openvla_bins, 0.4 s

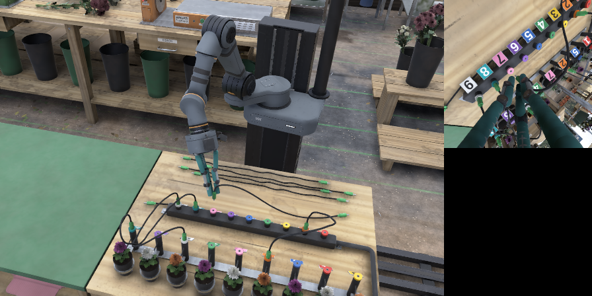R -31 142 1302, 20 97 14, 97 -18 -14, 15. Base. Camera 1861, 2 -78 -63

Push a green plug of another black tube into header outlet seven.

127 144 133 126 138 133 0 128 128 128
